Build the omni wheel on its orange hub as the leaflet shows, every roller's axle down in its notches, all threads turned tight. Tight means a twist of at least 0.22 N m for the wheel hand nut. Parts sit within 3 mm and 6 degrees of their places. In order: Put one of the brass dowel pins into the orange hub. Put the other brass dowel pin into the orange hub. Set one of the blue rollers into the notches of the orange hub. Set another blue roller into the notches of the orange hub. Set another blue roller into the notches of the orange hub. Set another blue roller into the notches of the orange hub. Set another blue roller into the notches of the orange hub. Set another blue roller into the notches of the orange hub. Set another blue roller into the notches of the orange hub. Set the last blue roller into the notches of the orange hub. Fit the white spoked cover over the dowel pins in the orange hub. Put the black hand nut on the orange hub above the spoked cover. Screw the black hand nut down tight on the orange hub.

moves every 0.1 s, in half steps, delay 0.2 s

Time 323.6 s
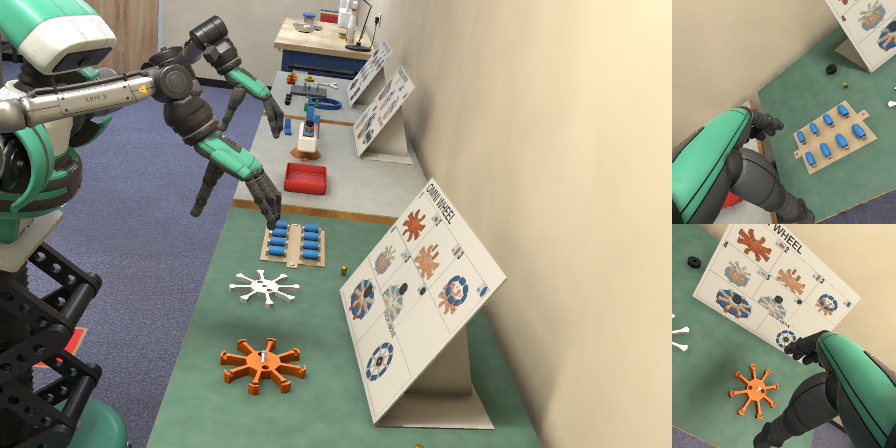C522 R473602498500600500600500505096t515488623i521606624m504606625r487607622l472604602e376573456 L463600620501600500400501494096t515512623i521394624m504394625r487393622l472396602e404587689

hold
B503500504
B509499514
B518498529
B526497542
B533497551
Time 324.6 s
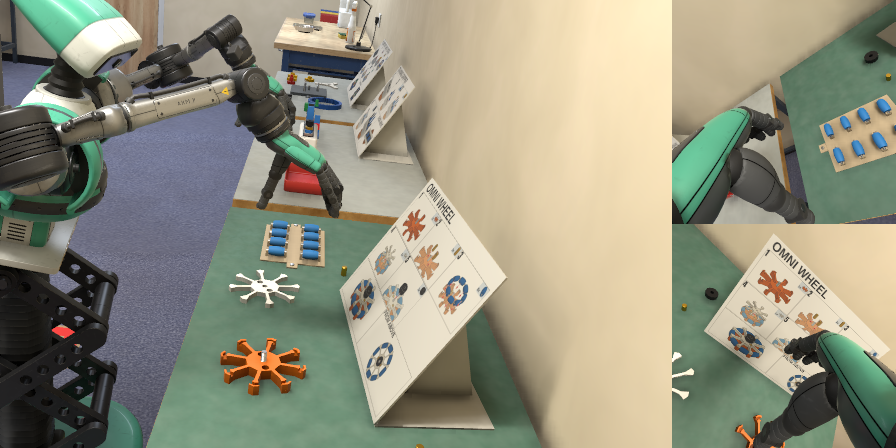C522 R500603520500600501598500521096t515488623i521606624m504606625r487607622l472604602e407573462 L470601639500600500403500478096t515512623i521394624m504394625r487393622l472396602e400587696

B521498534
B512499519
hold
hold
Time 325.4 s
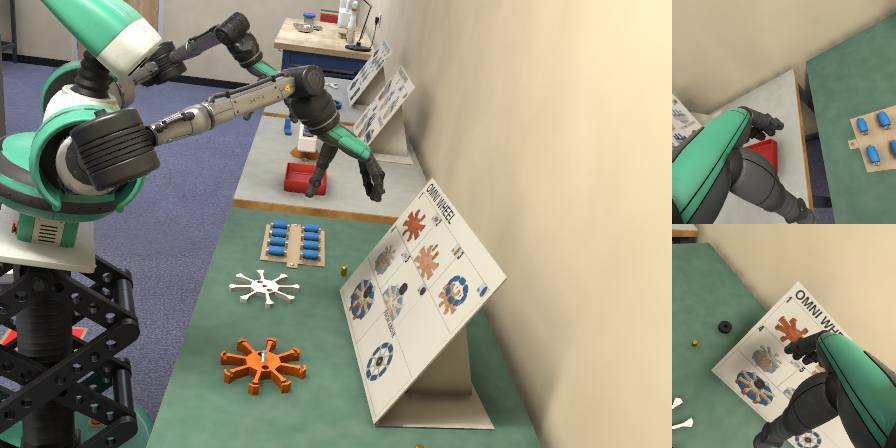C522 R516602539500600500594500533096t515488623i521606624m504606625r487607622l472604602e435573471 L472600653501600500406501466096t515512623i521394624m504394625r487393622l472396602e395586702

hold
hold
Rm500498500
Ri498500500m500481499r500489501l500498501
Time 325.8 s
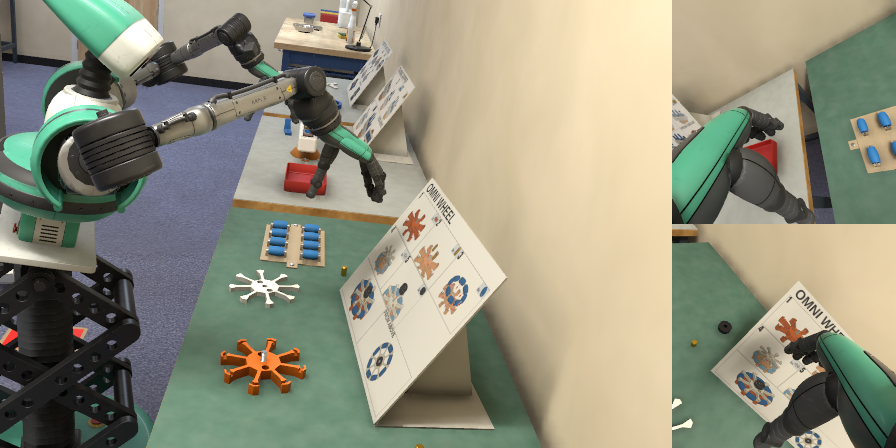C522 R516602539500600500594500533096t515488623i521606624m504606625r487607622l472604602e435573471 L472600653501600500406500466096t515512623i521394624m504394625r487393622l472396602e396587702

Ri496500500m500456485r500458494l502476507
Ri495500500m502445462r502437467l506446496
Rm502460457r503450448l507440468
Ri498500500m502483470l505463455
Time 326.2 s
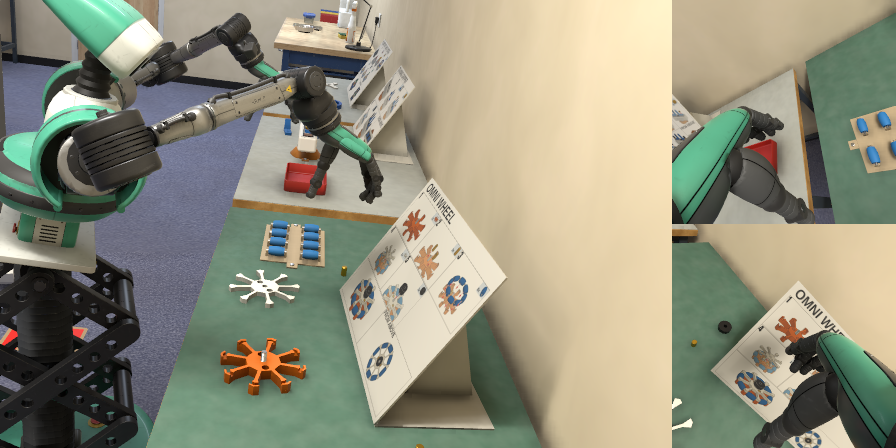C522 R516602539500600500594500533086t515488623i518605624m504571617r487576620l473588608e435573471 L472600653501600500406500466096t515512623i521394624m504394625r487393622l472396602e396587702

Rl501490465
Rm500499494l500500486
Ri500499500m500500495r500501495l500501494
R501504488t500506501i500494501 L493494508
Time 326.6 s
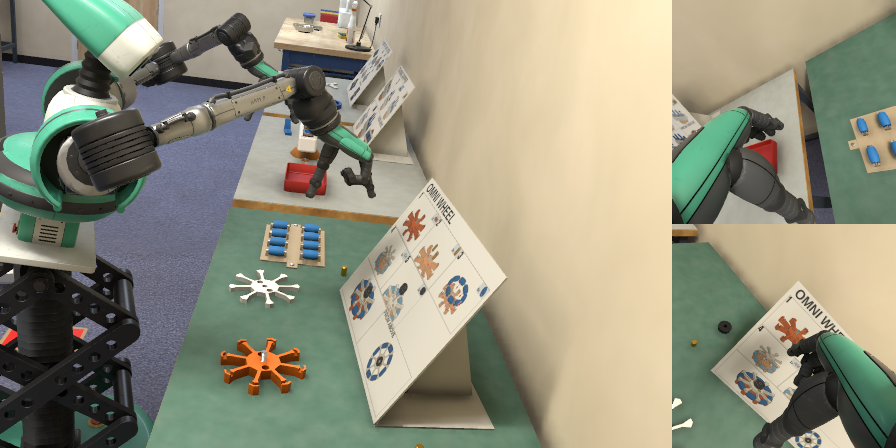C522 R516602539500600500594500533072t515488623i515605624m506543579r490539571l478539564e435573471 L472600653501600500406501466096t515512623i521394624m504394625r487393622l472396602e396587702

R502510472t500511501i500489501 L482486522
R505520442500504500500t500512501i500486501 L467474541
R508528413500512500500t500513500i500486500 L452464560
R511538392500516500500t500512500i500487500 L443456573
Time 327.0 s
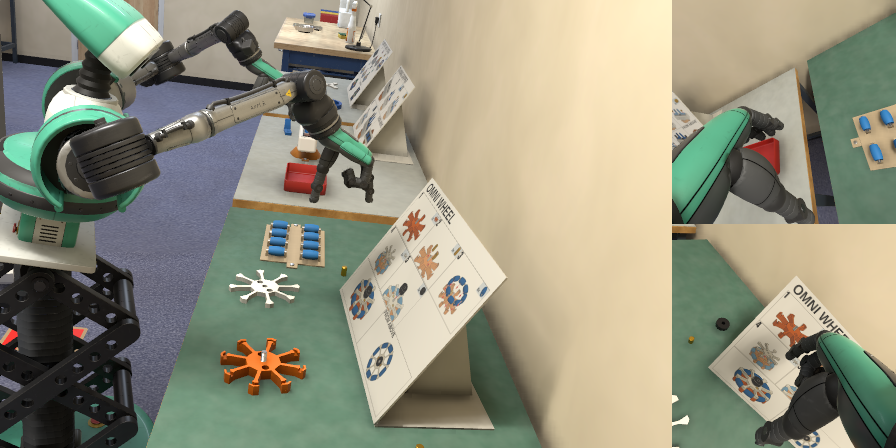C522 R517604536500600500595500533059t515496624i515596625m506543574r490540566l479539560e435576470 L470599656501600500406500466096t515512623i521394624m504394625r487393622l472396602e394587703

R513542382499520498500t500513500i500487500e521686494 L438452578
R514548377498522501500t500513500i500487500e515668513 L439452580
R514552368496526502500t500511500i500490500e495622516 L439454580
R514548370496524502500t500509500i500495500e484584513 L439452580
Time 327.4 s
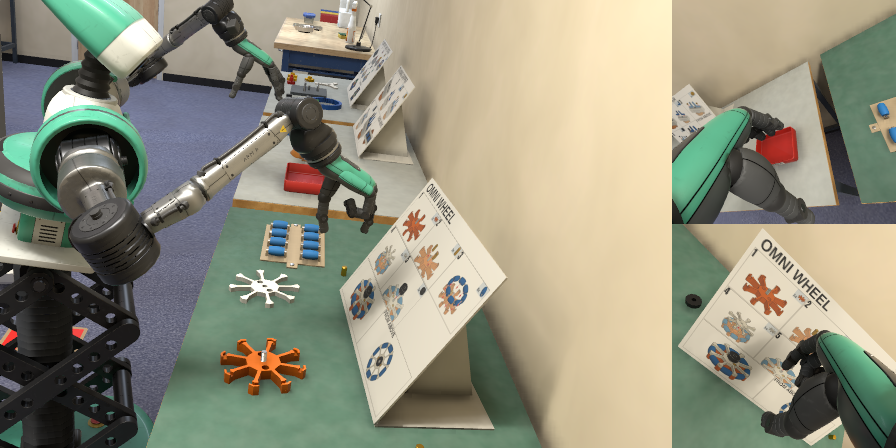C522 R519611514501600502598498522035t515512624i515578625m506543574r490540566l479539560e437604465 L459590670501600500406501466096t515512623i521394624m504394625r487393622l472396602e381588707

R511548369498524501500t500501500i500497500 L438454578
R513546369498524501500t501512497i501484496m500500498r500500498l500500498 L448460566
R515548369497524499500t500502500i500499500m500501500r500500499l501500500 L462470548
R515548369496524500500t500510499i500493499m500500499l500500499 L479482529
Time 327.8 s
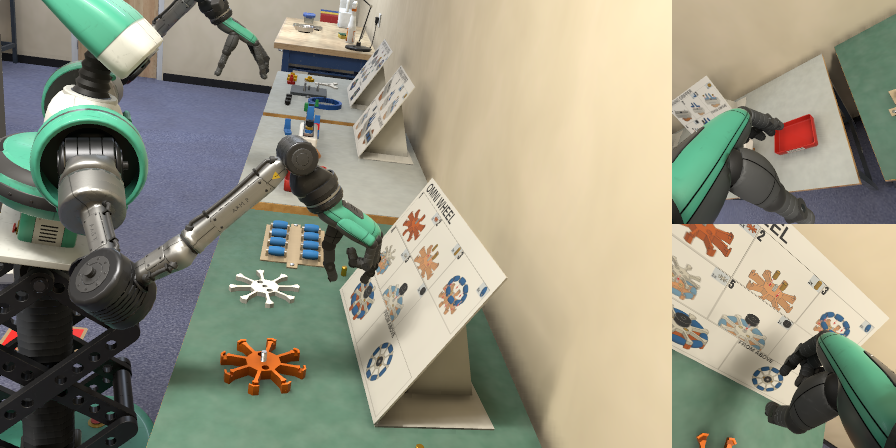C522 R521622489500600502600500506021t515521624i516570625m506543574r490540566l479539560e435625469 L446581686501600500406501466096t515512623i521394624m504394625r487393622l472396602e369589708

R515548369496524502500t499497501i499508502m500500501r500500501l500500501 L491492513
R523546372498526501500i499505501m500500501
R538548378497526499500
R555542403497522499500
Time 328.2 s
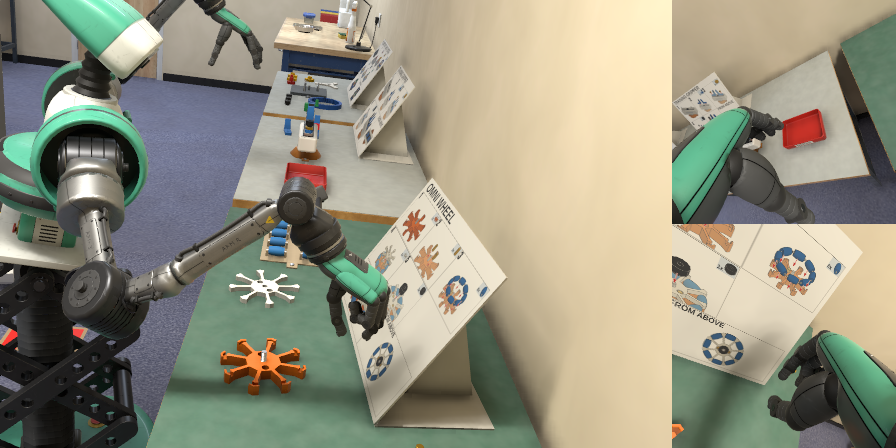C522 R524631463499600501599501490014t515527624i515567625m506543573r490540566l479539559e432631470 L442578691501600500406501466096t515512623i521394624m504394625r487393622l472396602e365590708

R566532440497518499500
R573524468499516498500e540446500
R574524479499516498500e545450509
R571528480498516496500
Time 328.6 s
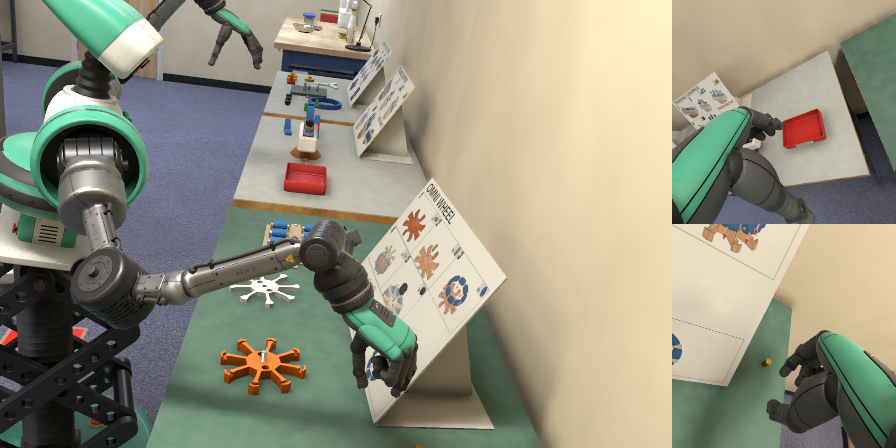C522 R535640447499600501597502476019t515524624i515570625m506544574r490540566l479539560e436625469 L442578691501600500406501466096t515512623i521394624m504394625r487393622l472396602e366590708

R565532483498516496500
R547532492
R525532496
R505522497
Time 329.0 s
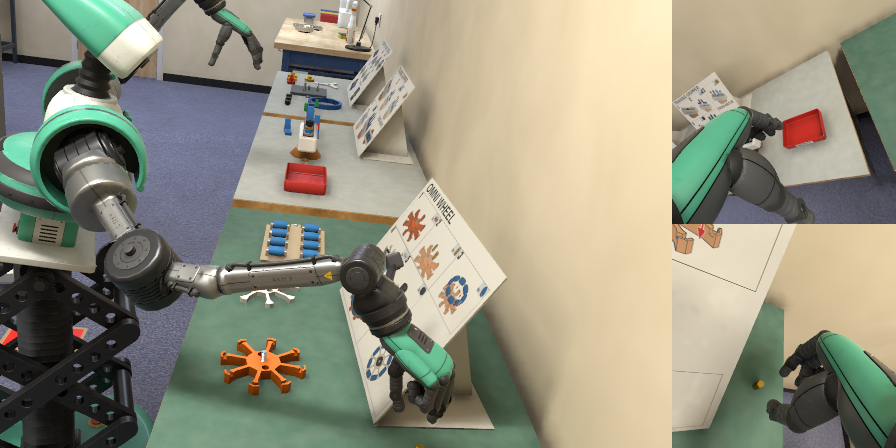C522 R549646444499600501594501466019t515524624i515570625m506544574r490540566l479539560e446618473 L442578691501600500406501466096t515512623i521394624m504394625r487393622l472396602e366590708

R501508497499502498500
hold
hold
hold
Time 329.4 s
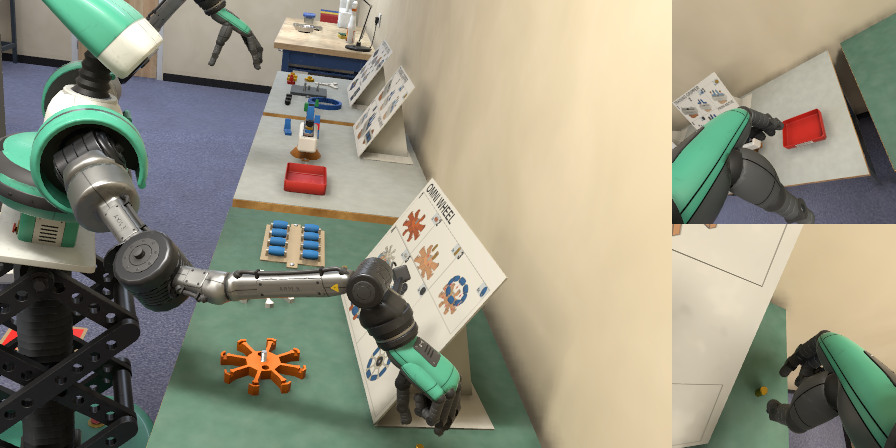C522 R550650444500600500594500465019t515524624i515570625m506544574r490540566l479539560e448619475 L442578691501600500406501466096t515512623i521394624m504394625r487393622l472396602e366590708

hold
hold
R500496500
hold
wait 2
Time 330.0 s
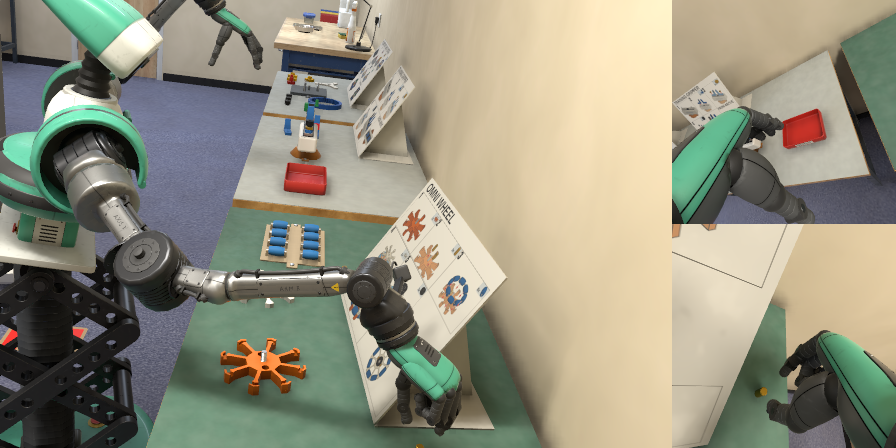C522 R551650444500600500594500465019t515524624i515570625m506544574r490540566l479539560e449619475 L442578691501600500406501466096t515512623i521394624m504394625r487393622l472396602e366590708

R503524501t500505500i500495500
R504544503
R503552501i500494500
R502538499t500504500i500494500
